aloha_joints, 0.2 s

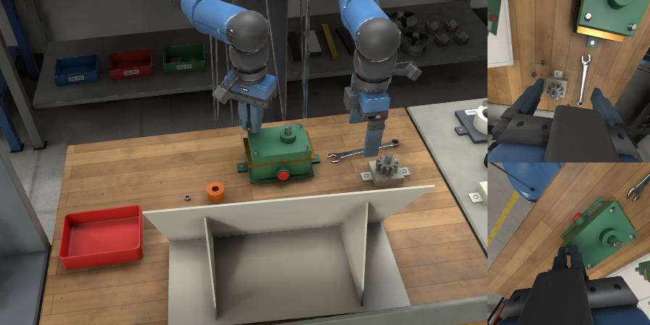R joints -24 13 95 0 -108 -127, 475 -41 98, 0 0 -100, 48 88 0, 12. L joints -4 16 92 0 -108 -80, 526 187 101, 0 0 -100, -99 -11 0, 94. Torso joints 818. Base. Camera 1353 -45 839, -72 -1 -70, 2 100 -4
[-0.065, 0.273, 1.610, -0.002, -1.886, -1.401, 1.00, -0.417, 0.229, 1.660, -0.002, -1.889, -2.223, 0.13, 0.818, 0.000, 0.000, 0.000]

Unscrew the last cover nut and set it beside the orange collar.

[-0.065, 0.273, 1.610, -0.002, -1.886, -1.401, 1.00, -0.414, 0.241, 1.682, -0.002, -1.923, -2.191, 0.00, 0.818, 0.000, 0.000, 0.000]
